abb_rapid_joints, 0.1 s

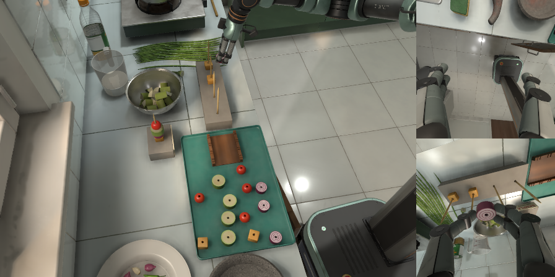R joints 16 61 88 60 -87 -76, 525 -562 211, 31 -2 -95, 27 96 7, 29, tips 0 -24 145, 12 22 146, -12 21 147. L joints -21 136 122 -59 49 -61, 411 361 278, 0 0 -100, 0 -100 0, 126, tips 0 75 145, 12 -74 147, -12 -74 147. Torso joints 775. Base. Camera 768 300 1014, -12 -55 -82, -97 25 -3
T_ROB_R: MoveAbsJ [16.5,61.2,87.7,60.0,-87.0,-76.0], vmax, fine, tool0;
T_ROB_R: g_MoveTo 28.6;
T_ROB_R: Set_thumb [0.0,-23.8,145.2];
T_ROB_R: Set_index [11.5,22.3,146.4];
T_ROB_R: Set_middle [-11.5,21.4,146.5];
T_ROB_L: MoveAbsJ [-20.9,136.1,121.9,-59.4,48.8,-60.9], vmax, fine, tool0;
T_ROB_L: g_MoveTo 126.1;
T_ROB_L: Set_thumb [0.0,75.1,145.4];
T_ROB_L: Set_index [11.5,-74.1,146.5];
T_ROB_L: Set_middle [-11.5,-74.1,146.5];
Set_torso [774.9];
Set_base [0.0,0.0,0.0];

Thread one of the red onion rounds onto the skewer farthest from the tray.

T_ROB_R: MoveAbsJ [23.2,60.7,77.5,58.1,-87.9,-81.6], vmax, fine, tool0;
T_ROB_R: g_MoveTo 13.9;
T_ROB_R: Set_thumb [0.0,-15.9,143.2];
T_ROB_R: Set_index [11.5,17.5,145.3];
T_ROB_R: Set_middle [-11.5,13.5,144.5];
Set_base [-0.1,-0.1,0.0];
